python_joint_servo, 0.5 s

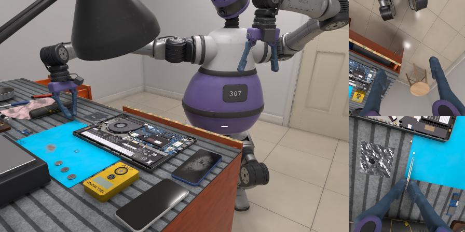R joints 76 105 -78 85 104 -84 117, 310 -681 787, 15 14 -98, 68 -73 0, 3. L joints 118 3 -92 76 118 -97 75, 443 -45 968, 0 0 -100, 0 100 0, 100. Torso joints 38. Camera 1191 -418 1126, -92 13 -38, 13 99 1
right.servo_j([1.323, 1.840, -1.353, 1.490, 1.820, -1.461, 2.033])
right.gripper.move(0.003)
left.servo_j([2.066, 0.047, -1.597, 1.325, 2.053, -1.685, 1.302])
left.gripper.move(0.100)
torso.move(0.038)

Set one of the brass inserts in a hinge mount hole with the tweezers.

right.servo_j([1.320, 1.833, -1.355, 1.494, 1.821, -1.457, 2.034])
right.gripper.move(0.006)
